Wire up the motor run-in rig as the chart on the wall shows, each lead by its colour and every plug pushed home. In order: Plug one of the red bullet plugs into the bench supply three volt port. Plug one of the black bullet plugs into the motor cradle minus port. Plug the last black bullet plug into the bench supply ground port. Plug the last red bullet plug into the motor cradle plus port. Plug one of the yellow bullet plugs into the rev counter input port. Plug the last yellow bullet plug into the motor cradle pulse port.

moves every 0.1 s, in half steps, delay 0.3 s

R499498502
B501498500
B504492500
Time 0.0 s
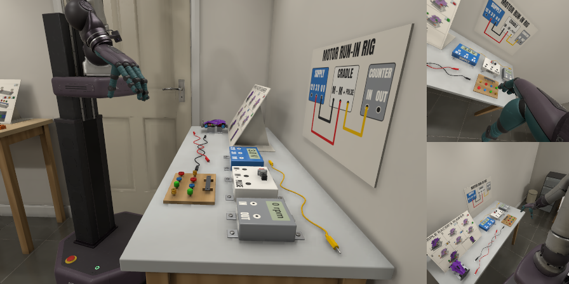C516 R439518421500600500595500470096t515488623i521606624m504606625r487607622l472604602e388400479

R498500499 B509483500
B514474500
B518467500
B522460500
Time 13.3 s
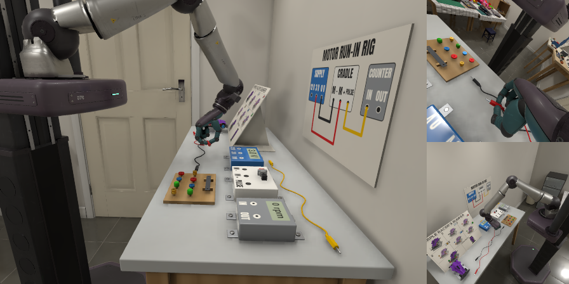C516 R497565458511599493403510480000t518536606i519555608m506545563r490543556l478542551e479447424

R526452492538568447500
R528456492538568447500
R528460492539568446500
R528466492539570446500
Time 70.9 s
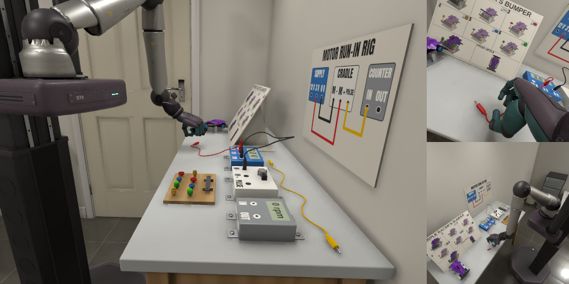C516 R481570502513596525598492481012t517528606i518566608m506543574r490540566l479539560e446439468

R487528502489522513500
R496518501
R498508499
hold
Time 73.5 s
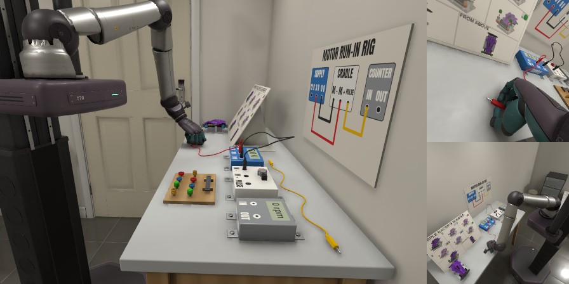C516 R481583509506599511588500453004t517533606i518560608m506543574r490540566l479539560e451454472

Rt500502499i500497498
Rt501510494i502491493m500500497r500500498l500500498
Rt503517489i504485488r500500497
Rt503518489i504484489m500500497r500500497l501500497
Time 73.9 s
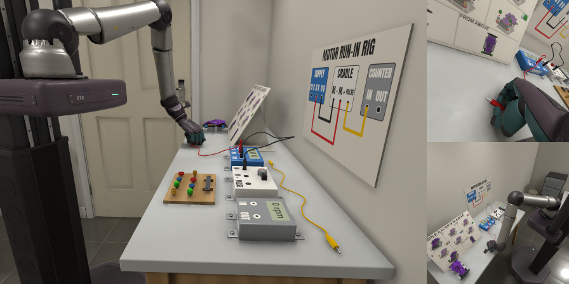C516 R481583509506599511588500453001t517534607i518556609m506543574r490540566l479539560e451454472

Rt503518490i504483489m500500497r500500497
Ri504483490m500500497r500500497l501500498
R501496498m500500497r500500497l500500498
R501492498m500500497r500500497l500500498
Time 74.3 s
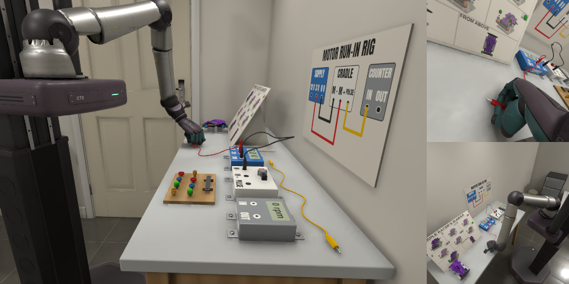C516 R481583509506599511588500453000t517536604i519555606m507543571r490540563l479539557e451454472

R499480497
R498468499m500500497r500501497l500501498
R499452497
R499442497
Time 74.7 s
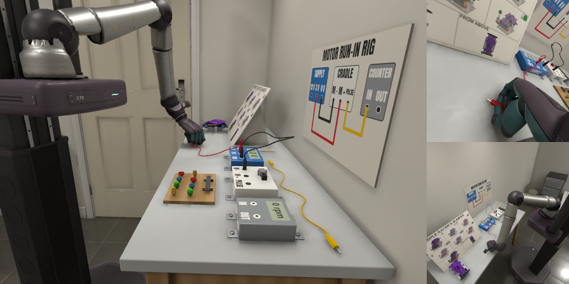C516 R481582509506599511588500453000t517536605i519555607m507543567r491540559l479540554e451453472

R499440497m500501498r499501499l500501498
R498446499e492460485
R498462499e493472489
R498476499r500502499e496484494
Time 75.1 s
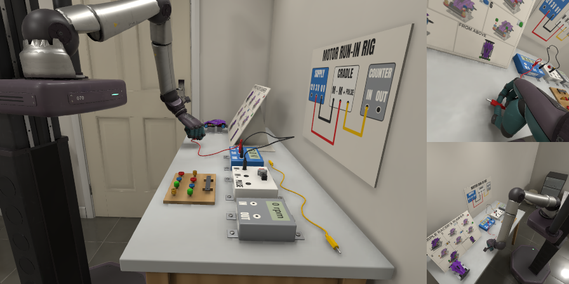C516 R481574509506599511588500452000t517536605i519555607m507544564r491541557l479541553e451446469

Re499494497
hold
hold
hold
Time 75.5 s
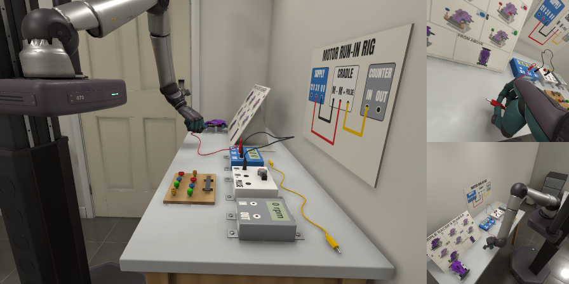C516 R481568509506599511588500453000t517536605i519555607m507544563r490542556l478541551e450442467

Re489500509
Re468494521
Re448488531
R499498497500500500500e437488536
Re433490537
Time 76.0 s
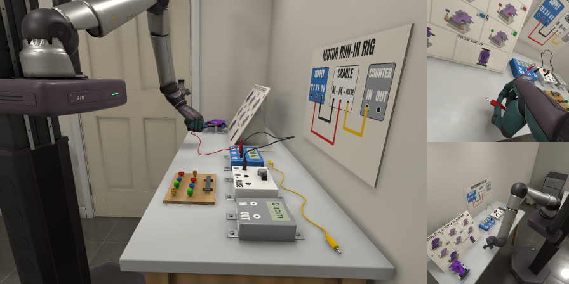C516 R481568509506599511588500452000t517536605i519555607m507544563r490543556l478541551e448442468

Re434494535
R504492489506508502500e454488518
R509484473515518505500e483476494
R519474449530532510500e511458466
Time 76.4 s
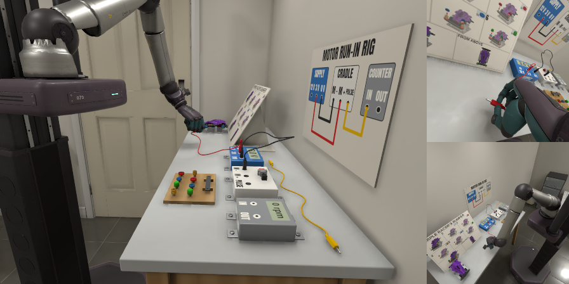C516 R481568509506599511588500453000t517536605i519555607m507544563r490543556l478541551e437440474

R526466427542546514500e527444444
R533462412551558517500e534436429
R533462406555564518500
R534464404554568520500
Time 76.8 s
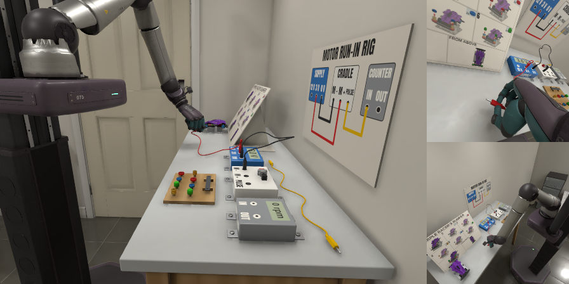C516 R483566504504598521582509443000t517536605i519555607m507544563r490543556l478541551e436433470

R532468403554568520500
R531470405554568520500
R529472406554568520500
R528474408554568522500
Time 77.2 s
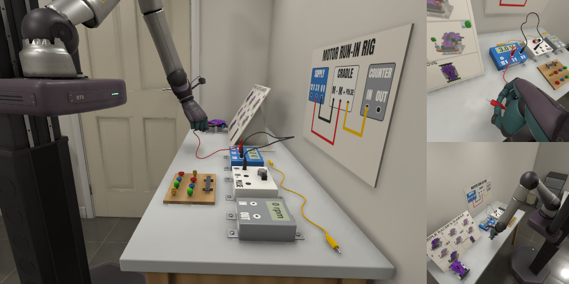C516 R489559490507587548554537424000t517536605i519555607m507544563r490543556l478541551e443423457

R528476410552570521500
R530478411552570521500
R527480412553568524500
R526482414553568524500
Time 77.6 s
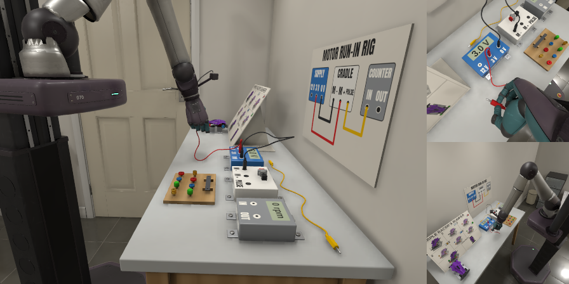C516 R495554475521570568516566427000t517536605i519555607m507544563r490543556l478541551e452418438

R526482414555568525500
R526482416555566525500
R528484416555566525500
R528484416555566525500
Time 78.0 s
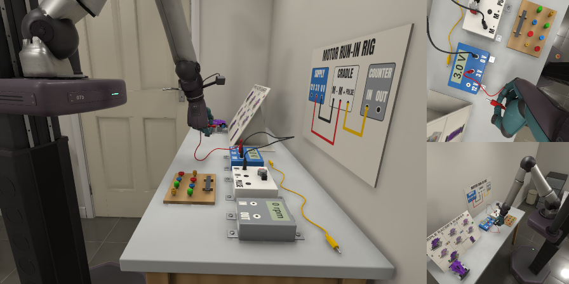C516 R501551461543553574480585451000t517536605i519555607m507544563r490543556l478541551e462419407

R528484416557564525500
R530486417559564526500
R530486417561562525500
R531488418563560525500
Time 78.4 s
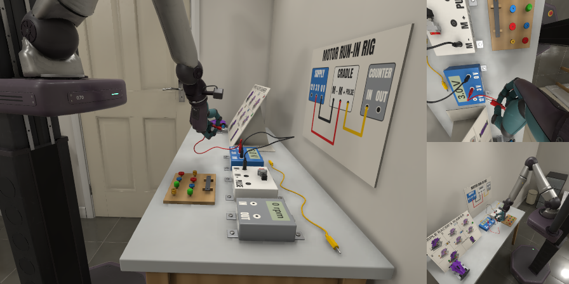C516 R506548447564538567455589492000t517536605i519555607m507544563r490543556l478541551e461430370

R532488416563560525500
R532490416565558526500
R532492416566556524500e359694397
R532494416568552523500e354706426
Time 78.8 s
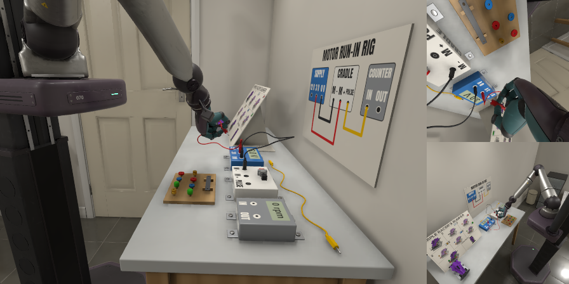C516 R512545433580529552447575540000t517536605i519555607m507544563r490543556l478541551e446455337

R535496415571550521500e360698458
R536504417572546519500e375684488
R538512422570544519500e394674513
R537524439556534514500e428644527
